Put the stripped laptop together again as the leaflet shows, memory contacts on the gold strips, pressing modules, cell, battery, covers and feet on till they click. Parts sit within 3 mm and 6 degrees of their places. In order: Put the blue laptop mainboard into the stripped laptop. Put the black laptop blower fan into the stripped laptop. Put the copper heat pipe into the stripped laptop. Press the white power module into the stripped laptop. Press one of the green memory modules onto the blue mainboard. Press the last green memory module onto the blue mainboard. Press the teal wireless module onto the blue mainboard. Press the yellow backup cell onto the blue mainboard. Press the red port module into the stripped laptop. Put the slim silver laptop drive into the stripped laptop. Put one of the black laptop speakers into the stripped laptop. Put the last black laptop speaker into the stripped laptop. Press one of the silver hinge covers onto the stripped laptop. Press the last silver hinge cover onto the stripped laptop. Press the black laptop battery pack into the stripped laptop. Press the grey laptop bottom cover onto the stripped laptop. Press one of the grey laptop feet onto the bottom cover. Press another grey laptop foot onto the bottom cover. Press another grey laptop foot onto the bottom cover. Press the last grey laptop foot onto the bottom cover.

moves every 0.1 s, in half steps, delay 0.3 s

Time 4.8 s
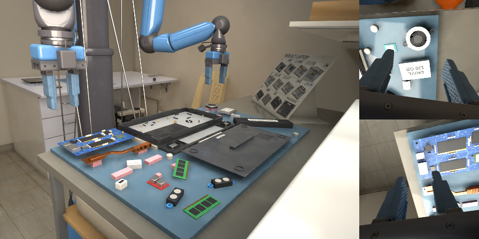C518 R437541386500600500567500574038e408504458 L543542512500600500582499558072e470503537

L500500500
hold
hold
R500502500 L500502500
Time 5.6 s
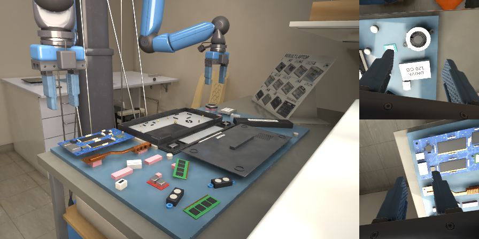C518 R438542386500600500567500574038e408504458 L543543512500600500582499558072e470503537

R500550500e499542502 L500550500e498542501
R500542500e500542500 L500542500e500542500
R500532500e501542498 L500532500e502542499
R500518500e501532496 L500518500e502532499
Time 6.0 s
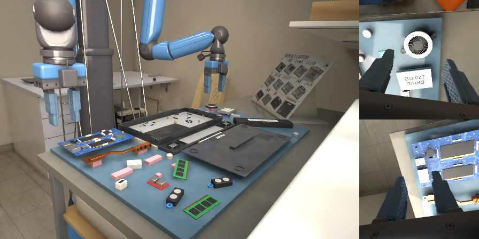C518 R438552386500600500567500574038e408512458 L543553512500600500582500558072e470511537

R500504500
hold
hold
hold
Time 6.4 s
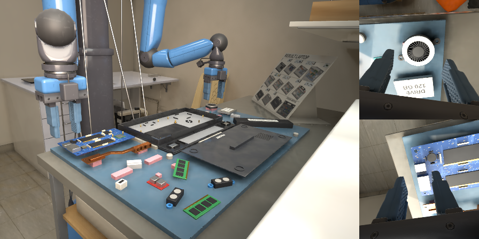C518 R438558386500600500567500574038e408520458 L544559512500600500582499558072e470519537

R502504501500500500488
R506508502500498500500
R508518502
R508526500500498500500
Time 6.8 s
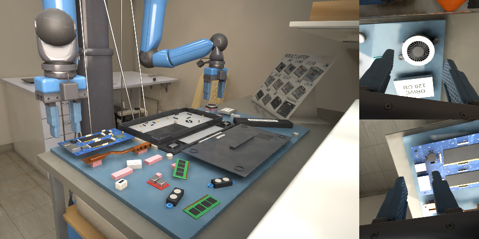C518 R438558386500600500567500574038e408520458 L543559512500600500582499558072e470519537

R504530499
R500528500
R499520502
R500510500
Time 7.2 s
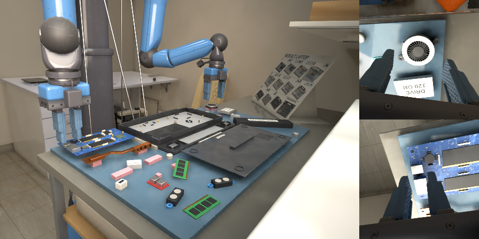C518 R439562386500600500566500575026e408520458 L543559512500600500582499558072e470519537

R500504500
hold
hold
hold
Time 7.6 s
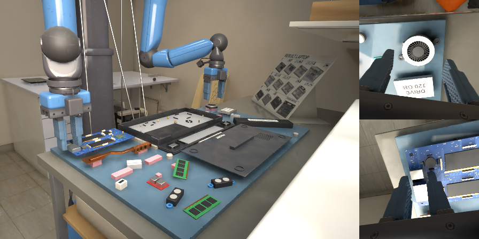C518 R439566386500600500566500575026e408520459 L543559512500600500582499558072e470519537

R500500500500500500474
hold
hold
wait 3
R500498500
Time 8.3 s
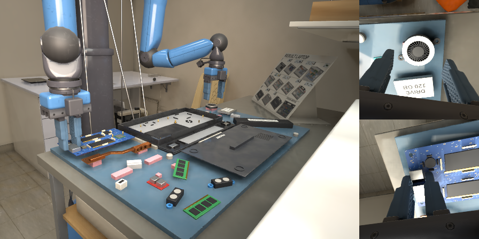C518 R439566386500600500566500575020e408520459 L543559512500600500582499558072e470519537

R500494500
R505486504
R515474511
R539472522
R566478539
R587488552
